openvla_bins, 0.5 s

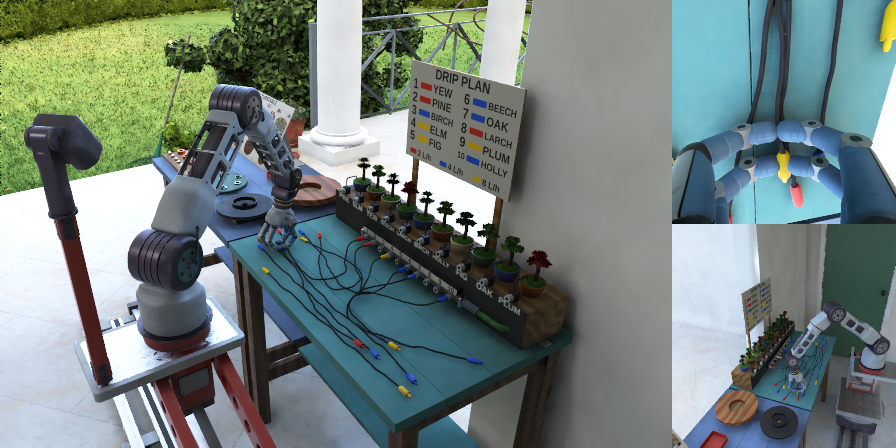R -197 81 1837, -16 92 34, -79 8 -60, 0, tips 18 -12 130, 18 2 129, -18 10 130, -18 -12 130. Base. Camera 915, 0 -89 -46

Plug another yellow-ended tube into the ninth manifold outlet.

136 106 124 128 128 127 0 128 129 128 128 127 128 128 127 128 128 129 127 128 128 128
